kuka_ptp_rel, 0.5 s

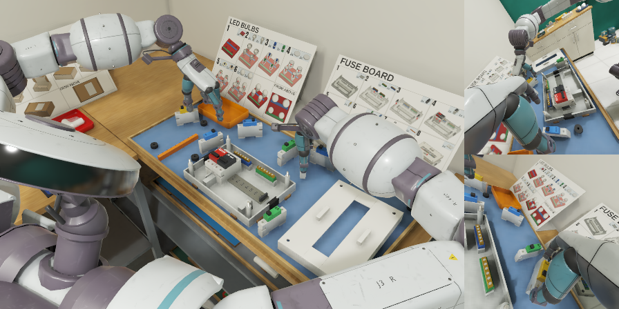R joints 130 52 -94 110 66 -61 47, 792 -156 78, 0 0 -100, 95 31 0, 49, tips 21 11 153, 21 107 155, 9 54 82. L joints 146 46 -107 89 135 -67 -60, 765 155 171, 0 0 -100, 7 100 0, 61, tips 22 -2 153, 21 -113 155, 9 -54 93. Torso joints 282. Camera -44 -398 824, 66 38 -65, 46 -89 -6

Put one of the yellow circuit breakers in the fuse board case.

R: PTP_REL {A1 4.29, A2 -1.55, A3 1.99, A4 1.26, A5 2.58, A6 -6.26, A7 3.94}
R: GRIP(35.1)
R: SET_middle({middle_x 0.0, middle_y 1.7, middle_z -2.2})
L: PTP_REL {A1 -0.21, A2 0.00, A3 -0.05, A4 -0.08, A5 0.01, A6 0.07, A7 -0.16}
L: GRIP(61.2)
SET_torso({t1 1.6})
